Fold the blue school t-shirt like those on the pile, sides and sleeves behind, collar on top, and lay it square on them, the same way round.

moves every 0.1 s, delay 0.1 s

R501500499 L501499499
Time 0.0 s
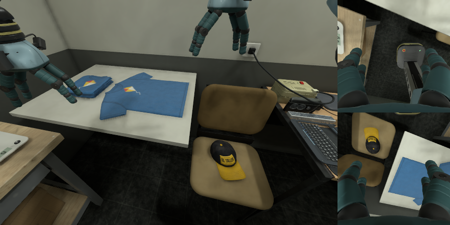C540 R534524345500600500401500488112t519434631i519566631m481566631r481434631e565505285 L419548320500600500599500512112t519566631i519434631m481434631r481566631e394513251 E493540

R501498499 L501497499
R501493499e499494501 L501493499e501493501
R501486498e499486501 L501486499e500486501
R501477498e499479501 L500478499e500478501
R501470498e496475502 L500470498e501474502
R501465499e491472501 L500465499e502471502
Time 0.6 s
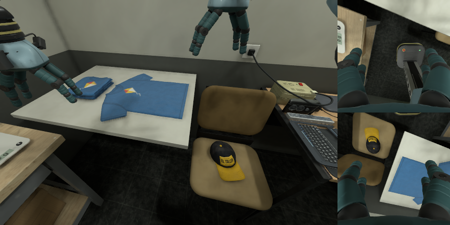C541 R534523345500600500401500488112t519434631i519566631m481566631r481434631e565505285 L419548320500600500599500512112t519566631i519434631m481434631r481566631e394512251 E493540

R500467499e493471501 L501466499e502470502
R500469499e496472501 L501469499e502470502
R500470498e497471501 L501469499e501471501
R501470498e498472501 L501470499e501471501
R501471498e499472501 L501470499e501471501
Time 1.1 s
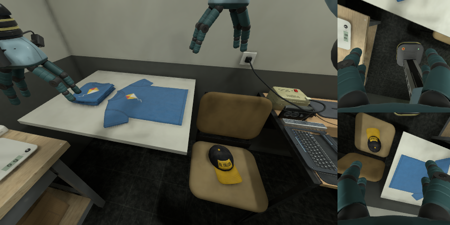C540 R534522345500600500401500488112t519434631i519566631m481566631r481434631e563505285 L419546320500600500599500512112t519566631i519434631m481434631r481566631e394512251 E493540

R501472499e500473502 L501472499e501472501
R501472499e500473502 L501472499e501471501
R501471499e498472501 L501471499e501471501
R501471499e499472501 L501471499e501471501
R501472498e500473502 L501471498e500472501
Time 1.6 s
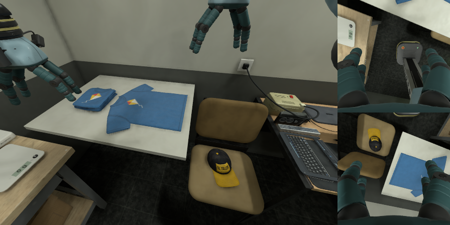C541 R534522345500600500401500488112t519434631i519566631m481566631r481434631e563505285 L419546320500600500599500512112t519566631i519434631m481434631r481566631e394512251 E493540

R501475498e504474502 L500474498e499473501
R501481498e506477501 L500481499e499477501
L501489499
L501495499
R501498499
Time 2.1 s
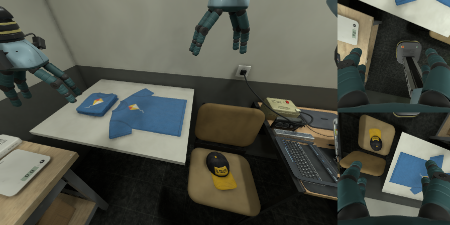C540 R534523345500600500401500488112t519434631i519566631m481566631r481434631e565505285 L419548320500600500599500512112t519566631i519434631m481434631r481566631e394513251 E493540

hold
hold
hold
B502503498
B506510494
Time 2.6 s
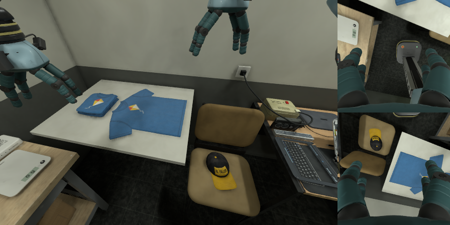C541 R534524345500600500401500488112t519434631i519566631m481566631r481434631e565505285 L419548320500600500599500512112t519566631i519434631m481434631r481566631e394513251 E493540

B513520487
B520531480
B526540474
B530547470
B533551467
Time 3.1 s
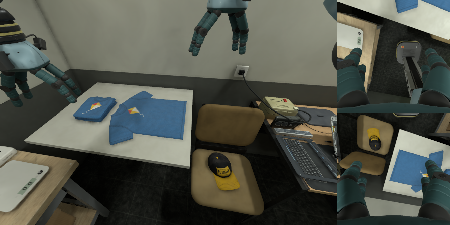C540 R533524345500600500401500488112t519434631i519566631m481566631r481434631e563505286 L419548321500600500599500512112t519566631i519434631m481434631r481566631e393513252 E493540

B535553466
B534552466
B532549468
B529544471
B525537476
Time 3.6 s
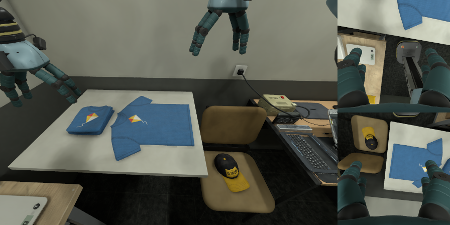C541 R534524345500600500401500488112t519434631i519566631m481566631r481434631e565505285 L419548320500600500599500512112t519566631i519434631m481434631r481566631e394513251 E493540

B519529481
B512519488
B505508494
B505503498
B513504497
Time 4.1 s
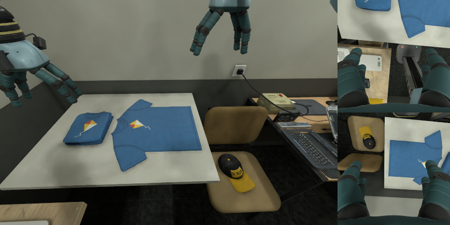C541 R534523344500600500401500488112t519434631i519566631m481566631r481434631e567505284 L420548320500600500599500512112t519566631i519434631m481434631r481566631e395512250 E493540

B525507494
B535510491
B543513489
B547515488
B549515488
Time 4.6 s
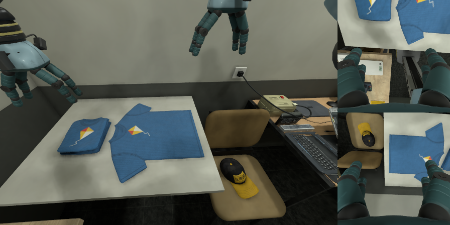C540 R534524345500600500401500488112t519434631i519566631m481566631r481434631e564505286 L419548321500600500599500512112t519566631i519434631m481434631r481566631e394513251 E493540

B548515488
B545514489
B539512490
B532509492
B522506495
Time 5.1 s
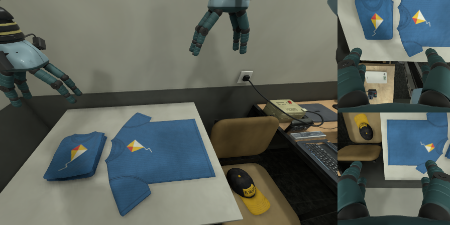C541 R534524345500600500401500488112t519434631i519566631m481566631r481434631e565505284 L419548320500600500599500512112t519566631i519434631m481434631r481566631e394512250 E493540

B511503497
hold
hold
hold
hold
